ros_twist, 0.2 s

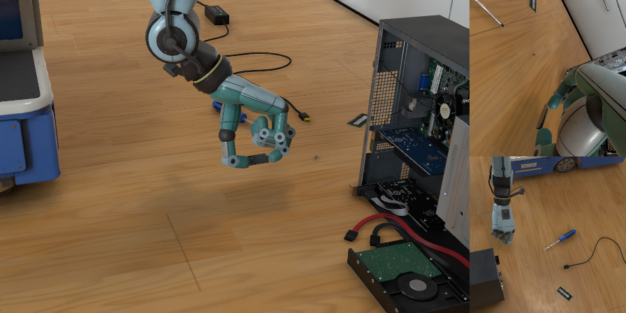R 410 588 51, 34 5 -94, -12 99 0, 22, tips 20 28 128, 20 83 130, 7 53 77, -12 49 68, -26 49 62. Camera 1283 236 573, -83 29 -47, 32 95 3

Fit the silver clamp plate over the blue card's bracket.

twist: {linear: {x: 0.014, y: 0.004, z: 0.040}, angular: {x: -0.08, y: -0.36, z: 0.51}}
gripper: {position: 0.006}
thumb: {thumb_x: 0.000, thumb_y: 0.000, thumb_z: 0.000}
index: {index_x: 0.000, index_y: 0.000, index_z: 0.000}
middle: {middle_x: 0.000, middle_y: 0.000, middle_z: 0.000}
ring: {ring_x: 0.000, ring_y: 0.000, ring_z: 0.000}
little: {little_x: 0.000, little_y: 0.000, little_z: 0.000}
